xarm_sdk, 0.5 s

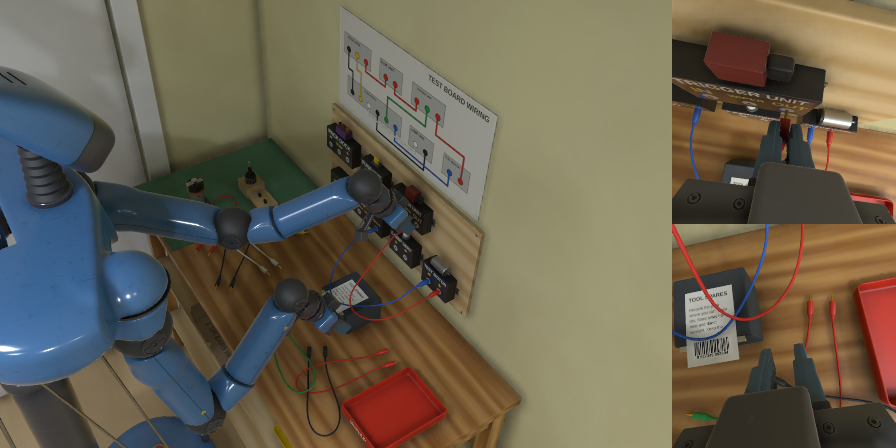R 530 -178 126, 58 1 -82, 1 -100 0, 22. L 758 -116 282, 58 0 -82, 0 -100 0, 10. Base. Camera -56 -1070 1437, 40 62 -68, 84 -54 0
right.set_servo_cartesian([530.5, -178.3, 125.8, -179.8, -35.3, 0.3])
right.set_gripper_position(203)
left.set_servo_cartesian([758.0, -116.2, 282.0, -179.8, -35.1, 0.0])
left.set_gripper_position(95)
base.move(0.0, 0.0, 0.0)

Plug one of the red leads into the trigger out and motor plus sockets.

right.set_servo_cartesian([531.2, -178.5, 125.2, -179.8, -35.3, 0.3])
left.set_servo_cartesian([775.6, -115.9, 281.8, -179.9, -35.5, 0.0])
left.set_gripper_position(1)
base.move(-0.1, 0.0, 0.0)
